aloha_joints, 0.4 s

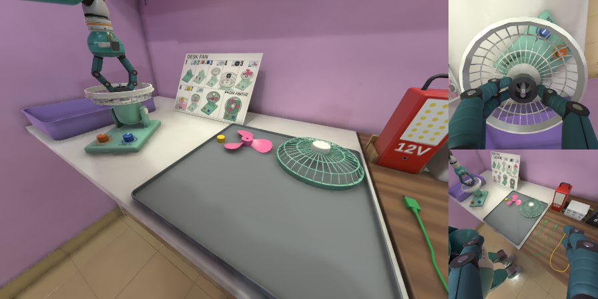R joints 36 90 29 136 123 -74 108, 308 -188 426, 39 63 -67, 79 -60 -11, 126, tips 0 -75 146, 12 74 147, -12 74 147. L joints -9 87 28 74 -94 96 162, 295 696 166, 0 0 -100, -100 -3 0, 37, tips 0 29 145, 12 -26 147, -12 -26 146. Torso joints 466. Base. Head 46 32. Camera 170 64 256, 59 61 -53, 72 -70 0
[-0.153, 1.513, 0.483, 1.292, -1.645, 1.667, 2.827, 0.30, 0.000, 0.029, 0.145, 0.012, -0.026, 0.147, -0.012, -0.026, 0.146, 0.620, 1.570, 0.507, 2.373, 2.155, -1.297, 1.879, 1.00, 0.000, -0.075, 0.146, 0.012, 0.074, 0.147, -0.012, 0.074, 0.147, 0.466, 0.000, 0.000, 0.000, 0.801, 0.560]

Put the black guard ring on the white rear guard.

[-0.138, 1.509, 0.453, 1.283, -1.644, 1.657, 2.822, 0.18, 0.000, 0.009, 0.139, 0.012, -0.009, 0.142, -0.012, -0.011, 0.142, 0.620, 1.570, 0.508, 2.373, 2.155, -1.298, 1.879, 1.00, 0.000, -0.075, 0.146, 0.012, 0.074, 0.147, -0.012, 0.074, 0.147, 0.466, 0.000, 0.000, 0.000, 0.800, 0.560]
